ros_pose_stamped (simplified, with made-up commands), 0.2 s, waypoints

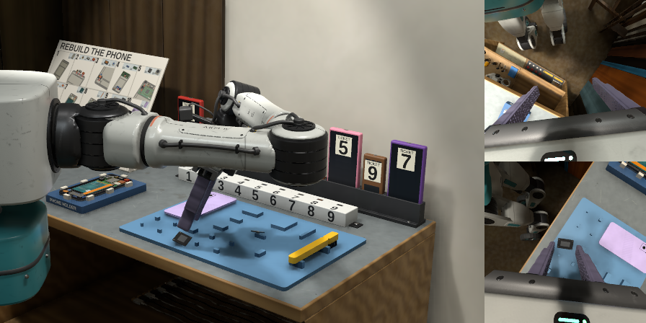R 275 -367 59, 8 37 -93, 97 -26 -2, 50. L 337 159 181, 0 0 -100, 0 100 0, 128. Camera -1168 -424 639, 95 -3 -31, -3 -100 1
right_pose: {position: {x: 0.2745, y: -0.3668, z: 0.0588}, orientation: {x: -0.780, y: -0.595, z: -0.147, w: 0.123}}
right_gripper: {position: 0.0503}
left_pose: {position: {x: 0.3373, y: 0.1588, z: 0.1806}, orientation: {x: 0.001, y: -1.000, z: 0.001, w: 0.000}}
left_gripper: {position: 0.1280}

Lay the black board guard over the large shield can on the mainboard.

right_pose: {position: {x: 0.2751, y: -0.3616, z: 0.0408}, orientation: {x: -0.781, y: -0.597, z: -0.142, w: 0.115}}
left_pose: {position: {x: 0.3373, y: 0.1589, z: 0.1805}, orientation: {x: 0.001, y: -1.000, z: 0.001, w: 0.000}}
